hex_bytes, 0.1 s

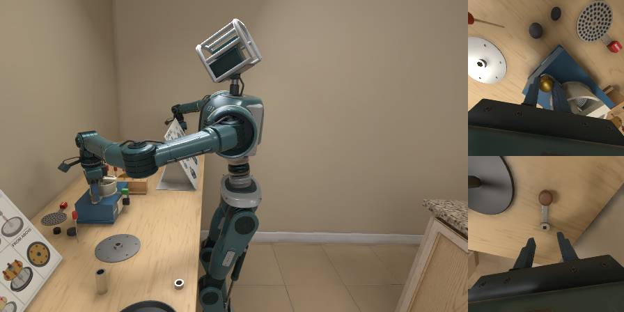R -324 537 1804, 14 98 11, -65 0 76, 44. L -462 497 860, 1 100 1, -57 0 82, 25. Base. Camera 606, 3 33 94, 100 -8 0

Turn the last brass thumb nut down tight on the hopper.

8008008008008008009A87FF7FC80081C7FAA8EFFF800800800
